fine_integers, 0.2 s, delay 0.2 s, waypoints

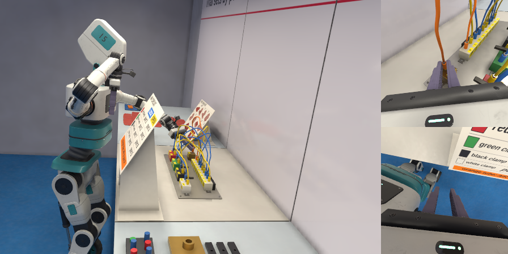R 211 -223 358, -4 -1 -100, 29 -96 0, 32. L 620 198 81, 74 -44 -50, -51 -86 0, 13. Base. Camera 659 -1840 752, -3 97 -25, 99 6 11
21063,-22255,35751,31021,4652,-721,3155,61980,19837,8118,24286,-6566,13939,1259,0,0,0

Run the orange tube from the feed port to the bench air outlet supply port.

21093,-22220,35708,31021,4651,-734,3155,61982,19884,7025,24506,-6526,13771,38,-17,0,1
